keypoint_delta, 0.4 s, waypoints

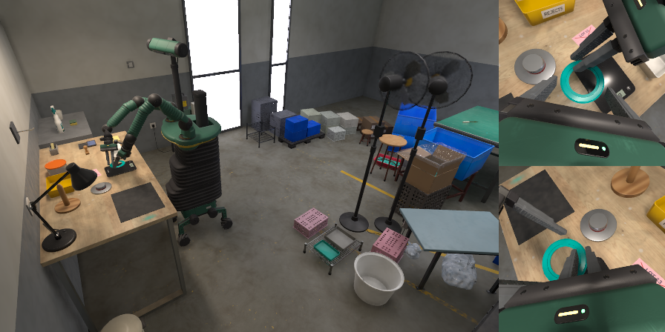R -1032 1071 1762, 13 81 -57, -97 0 -22, 19. L -967 1065 1768, -55 82 12, 21 -1 98, 110. Base. Camera 2080, 0 53 85, 100 0 0

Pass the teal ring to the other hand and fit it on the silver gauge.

R500500500482500496518500504 L480510504498498502498498502 B500500500
